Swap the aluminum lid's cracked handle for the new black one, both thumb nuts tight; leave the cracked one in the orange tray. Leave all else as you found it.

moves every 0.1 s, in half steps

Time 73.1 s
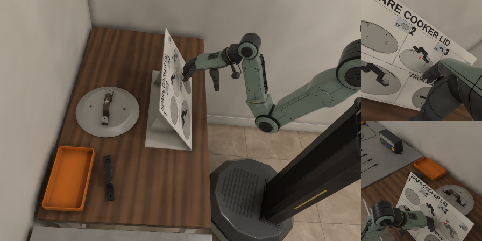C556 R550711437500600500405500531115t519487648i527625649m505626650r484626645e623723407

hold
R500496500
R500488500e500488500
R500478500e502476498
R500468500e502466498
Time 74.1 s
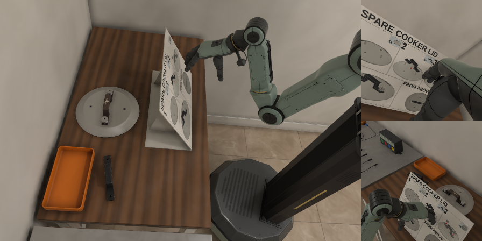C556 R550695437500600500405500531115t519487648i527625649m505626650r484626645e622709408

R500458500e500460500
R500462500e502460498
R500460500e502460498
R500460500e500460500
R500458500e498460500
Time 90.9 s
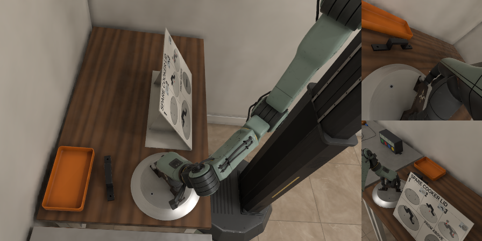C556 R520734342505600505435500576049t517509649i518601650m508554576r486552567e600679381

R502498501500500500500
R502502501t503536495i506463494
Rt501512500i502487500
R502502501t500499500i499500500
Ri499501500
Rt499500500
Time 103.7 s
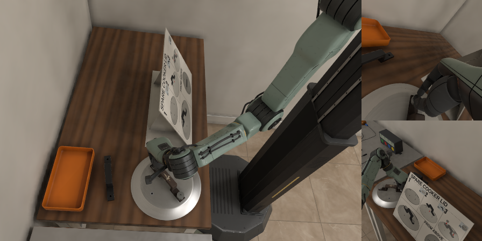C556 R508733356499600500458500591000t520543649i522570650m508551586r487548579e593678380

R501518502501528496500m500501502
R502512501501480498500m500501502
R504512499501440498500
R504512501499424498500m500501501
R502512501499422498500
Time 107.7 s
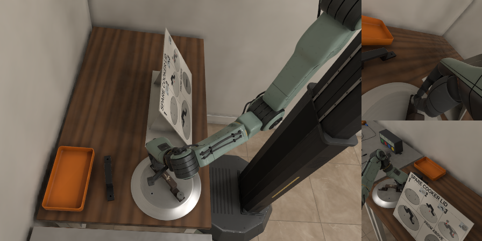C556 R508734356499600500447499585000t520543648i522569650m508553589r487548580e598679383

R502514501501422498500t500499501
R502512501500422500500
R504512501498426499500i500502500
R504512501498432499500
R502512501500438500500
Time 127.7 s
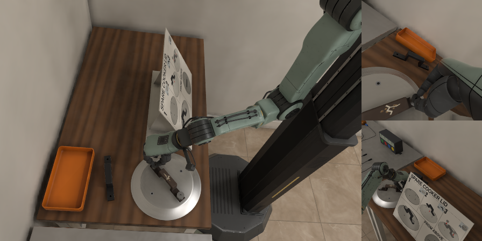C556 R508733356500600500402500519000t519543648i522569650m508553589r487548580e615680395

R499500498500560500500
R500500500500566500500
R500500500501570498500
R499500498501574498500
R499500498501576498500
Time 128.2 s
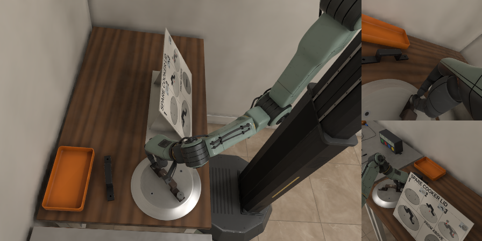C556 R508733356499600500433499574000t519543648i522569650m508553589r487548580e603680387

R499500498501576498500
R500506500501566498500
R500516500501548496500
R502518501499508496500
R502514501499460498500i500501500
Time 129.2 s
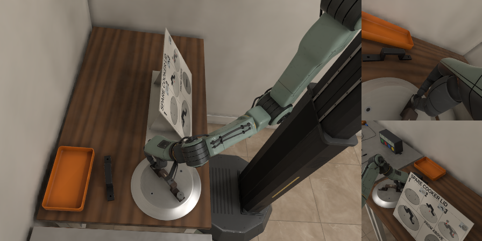C556 R508734356500600500418499558000t520543649i522569650m508553589r487548580e607680390

R502514501500430500500
R502514501498436499500i500502500
R502514501500442500500
R501514502500444500500
R501514502500446500500
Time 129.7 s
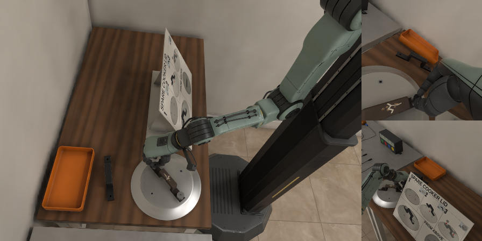C556 R508734356500600500400500503000t520543649i522569650m508553589r487548580e617680395

R501514502500448500500
R501514502500450500500i499502501
R501512502500456500500t498499500
R501512502500474500500
hold
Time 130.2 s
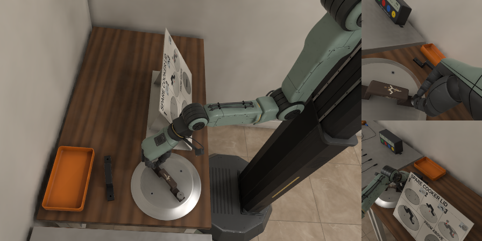C556 R508734356499600500407499464000t520543649i522569650m508553589r487548580e618680395

Ri499503501
hold
R501510502501504498500t497499501
R501502502501516498500
R499494502501532498500
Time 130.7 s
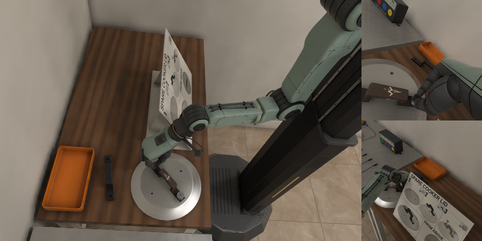C556 R508733356500600500404500473000t518543649i521570651m508553589r487548580e618680395

R499494502502542501500
R500496500501548502500t501500500
R501498498500552500500i500498499
R501498498500554500500t502501499
R498500499500556500500
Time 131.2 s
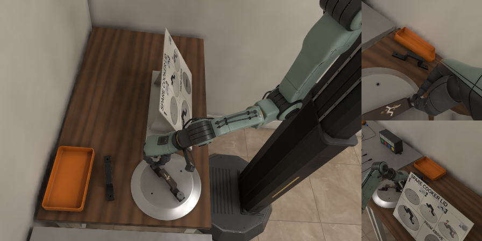C556 R509733356500600500402500521000t519543649i521570650m508553589r487548580e616680395

R498500499500558500500
R500500500501564498500
R501500498501570498500
R499500498501572498500
R499500498501574498500
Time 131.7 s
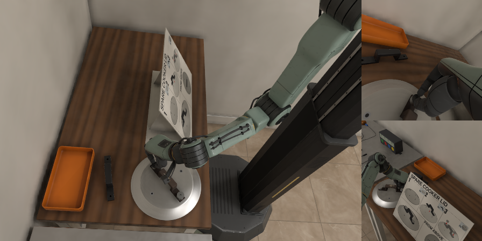C556 R508733356499600500429500571000t519543649i521570650m508553589r487548580e604680387

R499500498501576498500
R500504500501570498500
R500514500501556498500
R500518500501524498500
R502512501501474496500
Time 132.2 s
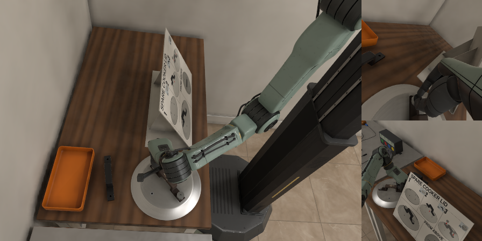C556 R508734356499600500472499596000t519543648i521569650m508553589r487548580e590677378

R502512501501438496500
R502514501501424498500
R502514501498420499500
R502514501498422499500
R502514501500424500500t500499501
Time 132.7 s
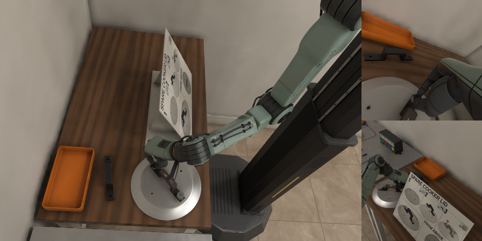C556 R508734356500600500417500556000t520543648i522569650m508553589r487548580e606680389

R502514501500428500500
R502514501500434500500
R502514501500440500500t499499500
R501514502500444500500i500501501
R501514502500446500500
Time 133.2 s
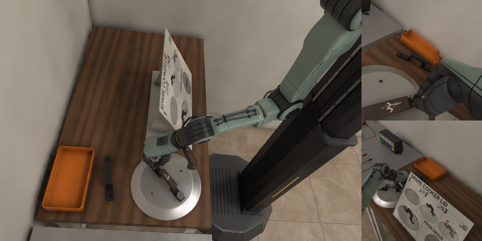C556 R508734356500600500400500506000t520543649i522569650m508553589r487548580e616680395

R501514502500448500500
R503514503500448500500
R503514503500450500500t498499500
R503514503500468500500i500502500
hold
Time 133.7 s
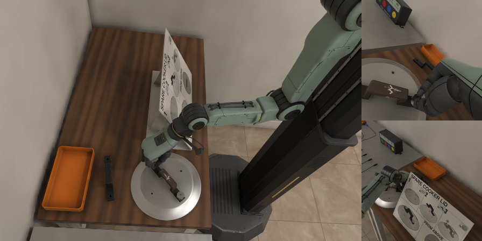C556 R508734356499600500407499464000t520543649i522569650m508553589r487548580e618680395

Ri499503500
hold
R501512502501500498500t497499501
R501504502501512498500
R501494502501528498500t497498501
R499492502500540500500i500501501
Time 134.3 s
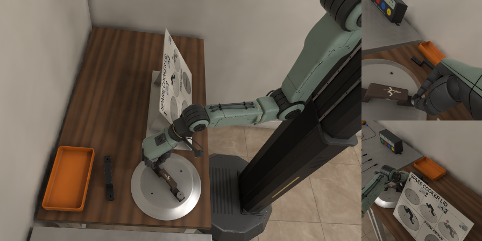C556 R509733356500600500403500474000t518543649i521571650m508553589r487548580e618680395

R500494500500548500500t500499500
R501498498502550501500t501500500i500498500
R501500498502552501500t502501499
R499500498500556500500
R498500499500558500500
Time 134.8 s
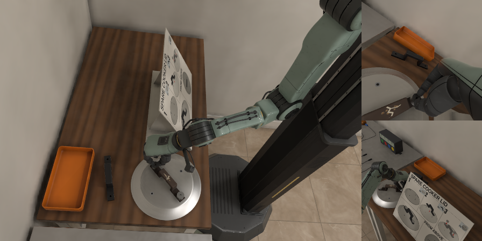C556 R509733356500600500401500517000t519543649i521570651m508553589r487548580e615680395

R498500499500562500500
R500500500500568500500
R501500498501572498500
R499500498501574498500
R499500498501576498500
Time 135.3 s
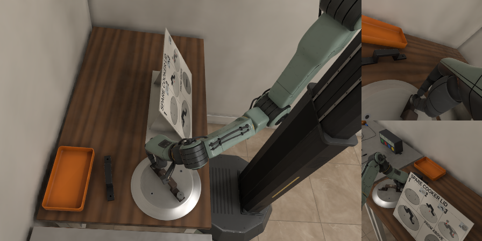C556 R509733356499600499437500577000t519543648i521570651m508553589r487548580e601679386

R498502499501574498500
R500510500501560496500
R502518501501536496500
R502514501501490498500
R502514501499446498500
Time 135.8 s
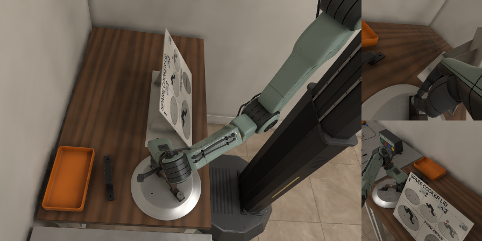C556 R508734356499600501470499595000t519543648i521569650m508553589r487548580e592677378

R502514501499426498500
R502514501501422498500t500500501i500501500
R502514501501420498500
R502514501499422498500
R504514501498428499500t499499500
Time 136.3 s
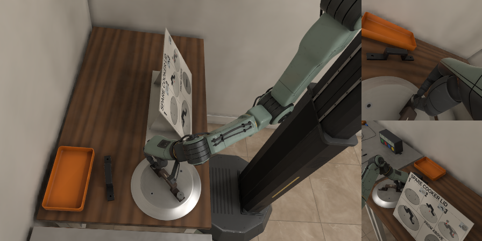C556 R508734356500600500415500553000t520544649i521570650m508553589r487548580e608680391

R504514501500432500500
R502514501500436500500
R502514501500442500500
R503514503500446500500
R503514503500448500500
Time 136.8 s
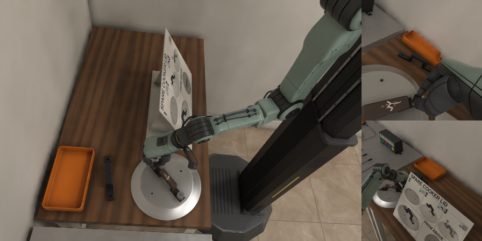C556 R508734356500600500400500499000t520543649i521570650m508553589r487548580e617680395

R503514503500448500500t498498500
R501514502500450500500
R501512502500464500500t498498501
R501512502498482499500
hold
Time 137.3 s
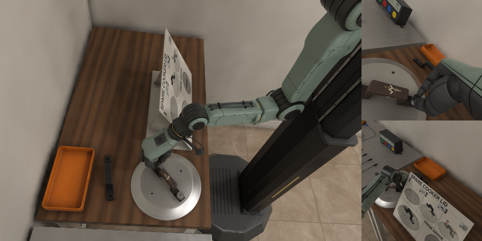C556 R508734356499600500407499464000t520543649i522569650m508553589r487548580e618680395

hold
R501512502502502499500t497498500
R501504502502516499500
R501494502501530498500t497497500
R501492502500540500500
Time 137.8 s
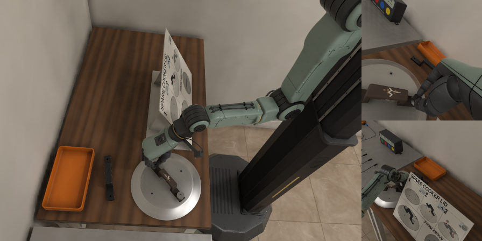C556 R508733356500600500403501475000t518542649i522570650m508553589r487548580e618680395

R500494500499548502500t501500500
R501498498499550502500
R499500498500552500500t502502500
R498500499500556500500
R498500499500558500500
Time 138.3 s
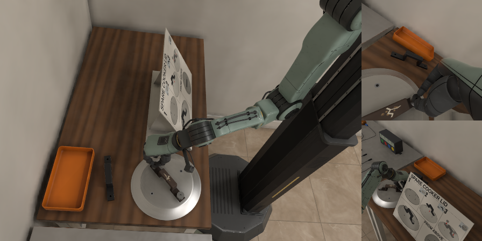C556 R508732356499600500403500524000t519543649i522570650m508553589r487548580e615680395

R500500500501564498500
R501500498501568498500
R499500498502572499500
R499500498501576498500
R499500498501576498500
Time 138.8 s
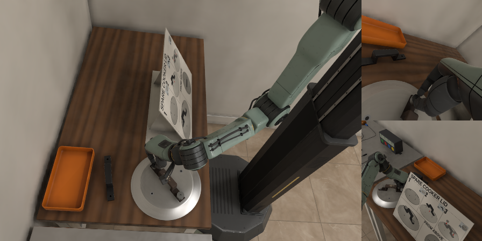C556 R508732356499600500438500579000t519543649i522570650m508553589r487548580e601679385

R500502500501572498500
R500512500501558498500
R502518501501532496500
R502514501501484496500
R502514501499442498500
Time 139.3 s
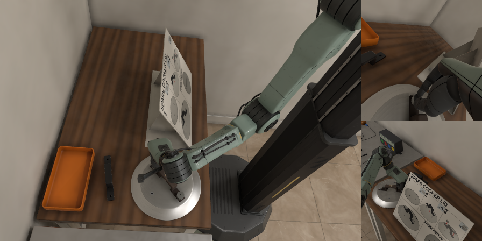C556 R508734356499600501474499596000t519543649i521570650m508553589r487548580e592677378

R501514502499426498500
R501514502501422498500i500499500
R502514501501422498500t500499500
R502514501500424500500
R502514501500428500500
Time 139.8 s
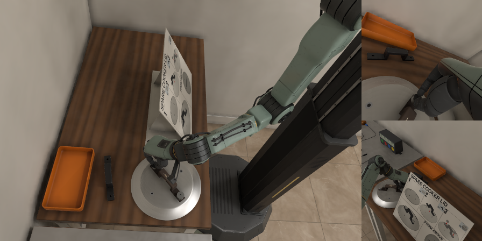C556 R508734356500600501415499552000t520543649i521569650m508553589r487548580e608680391

R504514501500432500500
R504514501498438499500
R504514501498442499500t499500500
R504514501500444500500
R503514503500448500500
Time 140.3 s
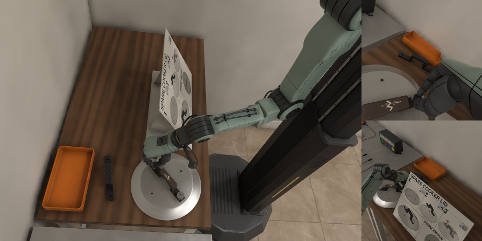C556 R508734356499600500400499497000t520543648i521569650m508553589r487548580e617680395

R503514503500450500500
R501514502501450498500
R501514502501464498500t498500501
hold
R503514503500496500500i500501500
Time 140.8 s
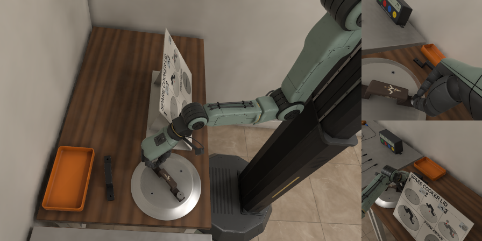C556 R508734356499600500407499464000t521543649i522569650m508553589r487548580e617680395

Rt497500500
R501514502t497499500
R501506502501510498500
R499496502501526498500
R499494502500538500500t498498500i500499500
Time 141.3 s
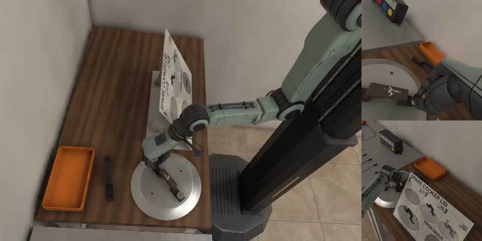C556 R508733356500600500404500473000t518543649i522570650m508553589r487548580e618680395

R500494500499546502500t500499500
R502496499500550500500t501500500
R501498498500552500500
R498500499502554501500t501500500
R498500499502556501500
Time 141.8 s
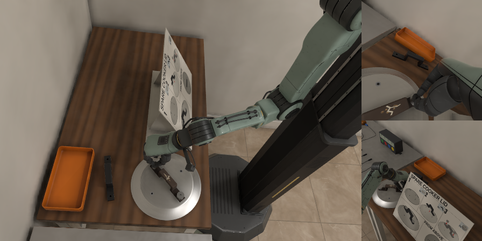C556 R509733356500600500402500520000t519543649i522570650m508553589r487548580e615680395

R499500498500562500500
R501500498501568498500
R500500500501572498500
R498500499501574498500
R499500498501576498500
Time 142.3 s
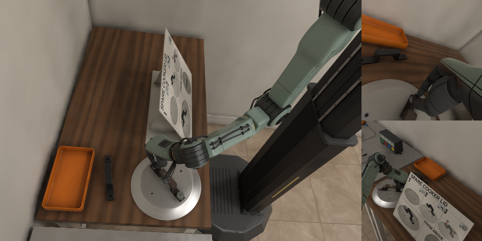C556 R509732356499600500429500571000t519542649i522570650m508553589r487548580e602680386

R499500498501574498500
R500508500501562498500
R502518501501544498500
R502516501501500498500
R502514501499452496500t502500500
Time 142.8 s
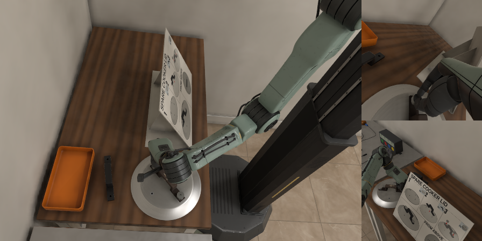C556 R508733356498600501475499597000t518543649i521569650m508553589r487548580e591677378

R502514501499428496500
R502514501501422498500
R502514501500422500500
R502514501498422499500
R502514501498426499500
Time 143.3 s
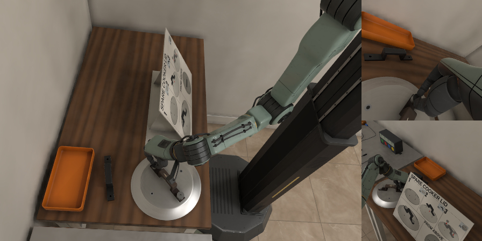C556 R508733356500600500417500555000t520542649i521569650m508553589r487548580e608680390

R502514501500432500500i500501500
R502514501500436500500t500501499
R502514501500440500500
R502514501500444500500i500501501
R502514501500448500500
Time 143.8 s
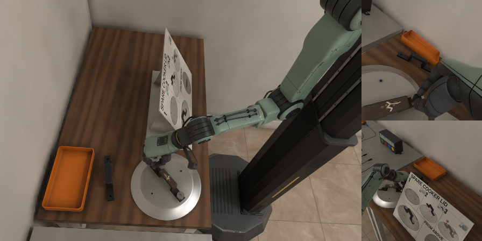C556 R508734356499600500400499505000t520542648i522569650m508553589r487548580e617680395

R504514501501450498500
R504514501501450498500
R502514501501458498500t499501501
R504514501501478498500t499501501
hold
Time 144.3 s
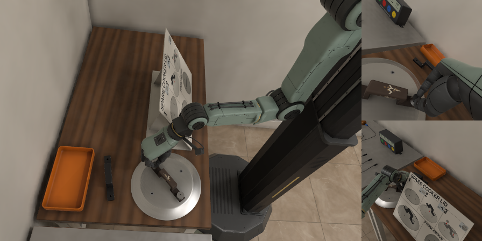C556 R508733356499600500407499464000t520543649i522569650m508553589r487548580e618680395

hold
Rt499500500i500502500
R502510501501506498500
R502500501501520498500t499499500
R502494501501534498500
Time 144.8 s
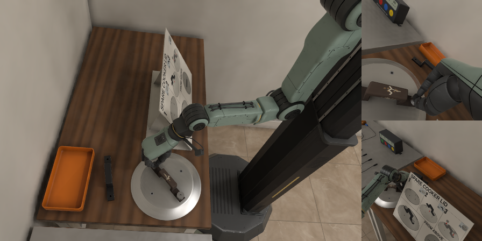C556 R508733356500600500404500471000t519544649i522570650m508553589r487548580e618680395

R500494500500544500500t500498500
R500496500499550502500
R500498500500552500500i500499500
R501498498500554500500
R499500498500556500500t501500500
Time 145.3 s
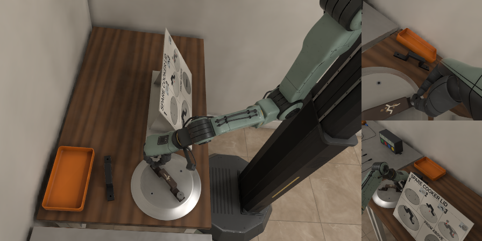C556 R509732356500600500402500517000t519543649i522570650m508553589r487548580e616680395

R499500498500560500500
R500500500501564498500
R498500499501570498500
R499500498501574498500
R499500498501576498500
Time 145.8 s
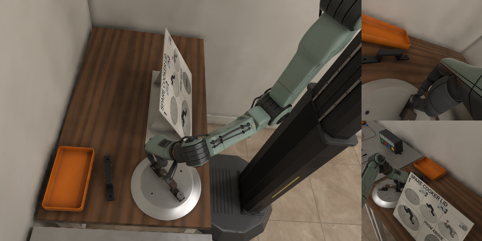C556 R509732356499600499431500573000t520542649i522570650m508553589r487548580e603680387

R498500499501576498500
R500506500501566498500
R502514499501550498500
R502516501501514496500
R502514501501466496500
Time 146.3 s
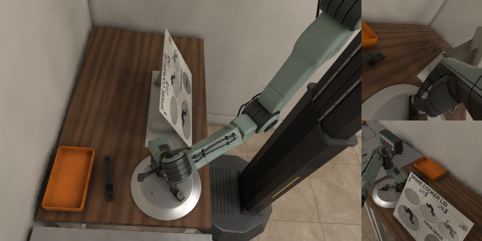C556 R508733356499600500474499596000t519543649i522569650m508553589r487548580e591677378

R502514501501434498500
R502514501499422498500
R502514501499420498500
R502514501501422498500
R502514501500426500500
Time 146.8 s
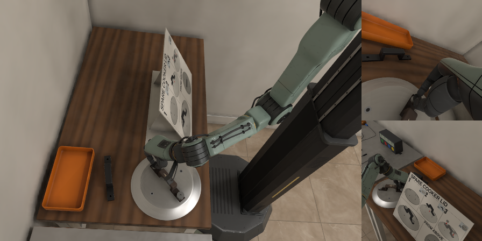C556 R508733356500600500423500564000t520543649i521570650m508553589r487548580e606680389

R504514501498430499500
R504514501500434500500t499501500
R502514501500440500500
R502514501500444500500
R503514503500446500500
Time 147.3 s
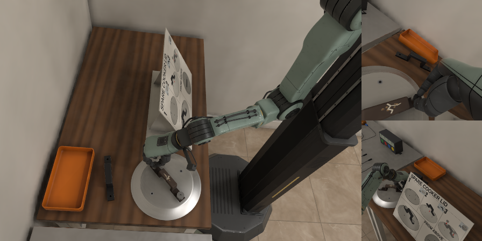C556 R508733356499600500400499504000t520543649i521569650m508553589r487548580e617680395

R503514503498448499500
R503514503499450498500
R501514502501454498500
R501514502500472500500
Rt498500500
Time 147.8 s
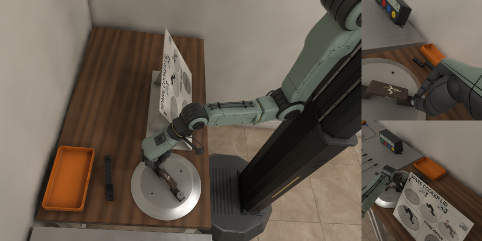C556 R508733356499600500406499465000t520543649i522569650m508553589r487548580e618680395

hold
hold
hold
R502504501501514498500t498500500
R500494500501530498500i500500501
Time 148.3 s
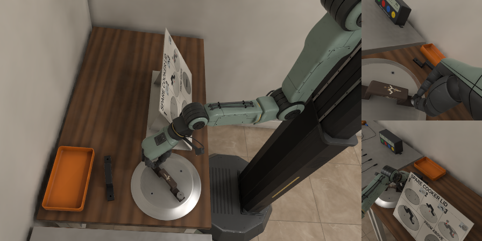C556 R508733356499600499406499465000t520543649i522570650m508553589r487548580e618680395

R499494502502542501500
R500496500502548501500t501500500
R501498498500550500500i500500499
R500498500500552500500i500500499
R500500500500556500500
